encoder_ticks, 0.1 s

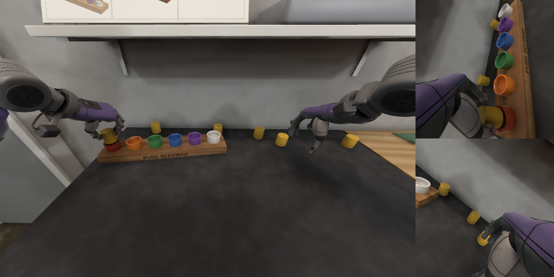R joints 139 73 -88 118 -109 69 -135, 552 -275 96, 8 0 -100, 99 8 8, 65, tips 15 6 124, 24 87 125, 7 86 125, -10 41 66. L joints 111 69 -56 108 68 -69 -12, 598 322 92, 30 36 -88, -76 65 1, 31, tips 14 -24 124, 23 -69 125, 6 -70 125, -10 -43 55. Torso joints 236. Base. Head 0 35. Camera 224 0 334, 82 0 -57, 0 -100 0
3628,2879,1050,3394,804,2831,506,65,15,6,124,24,87,125,7,86,125,-10,41,66,3306,2829,1409,3281,2822,1260,1914,31,14,-24,124,23,-69,125,6,-70,125,-10,-43,55,236,0,0,2048,2049,2447

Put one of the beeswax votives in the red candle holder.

3628,2879,1050,3394,804,2831,506,65,15,7,124,24,86,125,6,86,125,-10,41,66,3300,2830,1407,3283,2818,1265,1916,17,15,-39,121,23,-62,123,6,-63,123,-10,-43,56,236,0,0,2048,2049,2447
